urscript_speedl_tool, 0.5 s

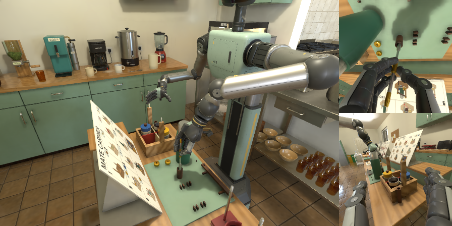R -74 494 1082, -7 3 -100, -100 1 8, 126, tips 0 -75 145, 23 74 147, 0 74 147, -23 74 147. L 48 516 605, -43 90 -3, 23 8 -97, 7, tips 0 10 144, 23 -3 145, 0 -14 148, -23 -3 145. Base. Camera 682, 0 48 88, 100 0 0

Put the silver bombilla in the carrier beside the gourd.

speedl(in_tool([0.000, 0.000, 0.000, 0.00, 0.00, 0.00]), a=5) # right
rq_move(0) # right
set_thumb([0.000, 0.000, 0.000]) # right
set_index([0.000, 0.000, 0.000]) # right
set_middle([0.000, 0.000, 0.000]) # right
set_ring([0.000, 0.000, 0.000]) # right
speedl(in_tool([-0.085, -0.024, -0.183, 0.00, 0.01, 0.02]), a=5) # left
rq_move(255) # left
set_thumb([0.000, 0.000, 0.000]) # left
set_index([0.000, 0.000, 0.000]) # left
set_middle([0.000, 0.000, 0.000]) # left
set_ring([0.000, 0.000, 0.000]) # left
set_base([0.000, 0.000, 0.000])
